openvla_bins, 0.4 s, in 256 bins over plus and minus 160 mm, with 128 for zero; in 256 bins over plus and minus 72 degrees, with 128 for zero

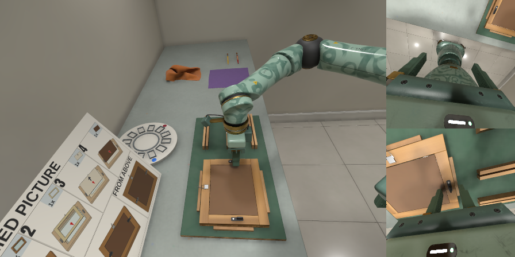R 134 89 698, 12 76 64, 9 -65 76, 39. L 242 129 235, 12 77 63, 9 -64 76, 110. Base. Camera 572, -12 -77 -63

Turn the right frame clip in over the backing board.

128 131 131 128 129 128 0 128 128 128 128 128 128 255 128 128 128
